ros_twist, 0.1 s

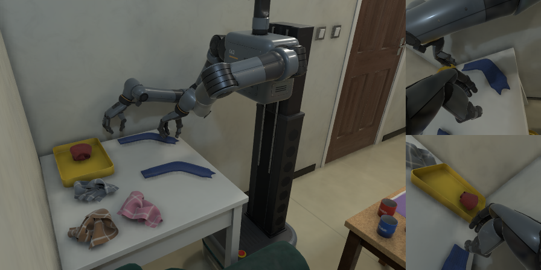R 576 -357 865, 0 -8 -100, 100 -8 1, 28, tips 17 24 123, 25 68 124, 6 69 124, -15 71 121. L 366 -182 865, 1 0 -100, -61 79 -1, 32, tips 17 -23 123, 26 -71 125, 6 -71 125, -15 -71 121. Base. Camera 859 927 1477, -45 -77 -46, -86 51 0

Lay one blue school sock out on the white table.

right_twist: {linear: {x: -0.067, y: -0.025, z: -0.039}, angular: {x: -0.07, y: -0.04, z: -0.08}}
right_gripper: {position: 0.031}
right_thumb: {thumb_x: 0.000, thumb_y: 0.000, thumb_z: 0.000}
right_index: {index_x: -0.002, index_y: 0.015, index_z: 0.005}
right_middle: {middle_x: 0.000, middle_y: 0.016, middle_z: 0.007}
right_ring: {ring_x: 0.000, ring_y: 0.000, ring_z: 0.000}
left_twist: {linear: {x: -0.046, y: -0.138, z: -0.042}, angular: {x: 0.00, y: 0.00, z: 0.00}}
left_gripper: {position: 0.032}
left_thumb: {thumb_x: 0.000, thumb_y: 0.000, thumb_z: 0.000}
left_index: {index_x: 0.000, index_y: 0.000, index_z: 0.000}
left_middle: {middle_x: 0.000, middle_y: 0.000, middle_z: 0.000}
left_ring: {ring_x: 0.000, ring_y: 0.000, ring_z: 0.000}
cmd_vel: {linear: {x: 0.000, y: 0.000}, angular: {z: 0.00}}
